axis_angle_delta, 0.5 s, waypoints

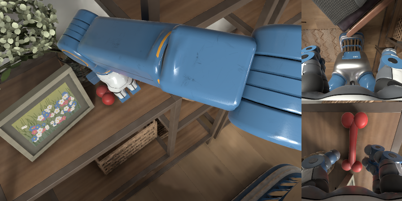R 319 -623 511, -26 -20 -94, -2 98 -21, 45, tips 0 -35 116, 15 33 117, -15 33 117. L 447 -18 710, 0 0 -100, 0 -100 0, 115, tips 0 72 116, 15 -71 117, -15 -71 117. Camera 459 -276 1025, -28 -42 -86, -81 59 -2

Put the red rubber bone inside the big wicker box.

right position: -0.8 -0.7 -3.1; rotation: 0.76 -0.56 0.32 0.1; gripper: 3.2; thumb: 0.0 0.8 0.0; index: 0.0 -0.6 0.0; middle: 0.0 -0.6 0.0
left position: 0.0 0.0 0.0
